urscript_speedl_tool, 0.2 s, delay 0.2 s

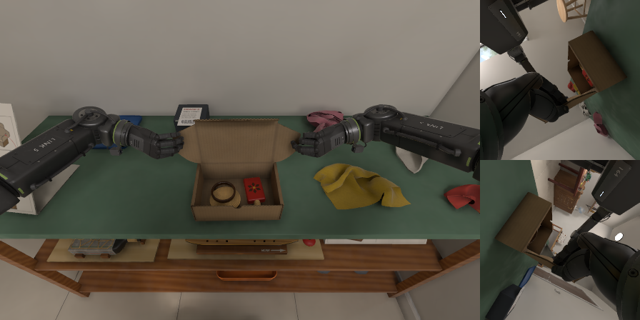R 149 388 435, -79 35 51, -54 0 -84, 0, tips 12 31 104, 17 41 103, 5 43 105, -8 34 53, -17 33 48. L -162 388 430, 77 35 53, -57 0 82, 0, tips 13 -31 103, 18 -41 103, 4 -43 105, -11 -42 102, -23 -41 92. Base. Head 0 46. Camera 547, 0 72 70, 100 0 0

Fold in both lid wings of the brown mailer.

speedl(in_tool([0.005, 0.050, -0.008, 0.39, 0.04, 0.14]), a=5) # right
rq_move(255) # right
set_thumb([-0.006, 0.004, -0.002]) # right
set_index([0.000, 0.000, 0.000]) # right
set_middle([0.000, 0.000, 0.000]) # right
set_ring([0.000, 0.000, 0.000]) # right
set_little([-0.002, 0.000, -0.006]) # right
speedl(in_tool([0.007, -0.052, -0.006, -0.39, 0.07, -0.17]), a=5) # left
rq_move(255) # left
set_thumb([0.000, 0.000, 0.000]) # left
set_index([0.000, 0.000, 0.000]) # left
set_middle([0.000, 0.000, 0.000]) # left
set_ring([0.000, 0.000, 0.000]) # left
set_little([0.000, 0.000, 0.000]) # left
set_base([0.000, 0.000, 0.00])
set_head([0.00, 0.00])
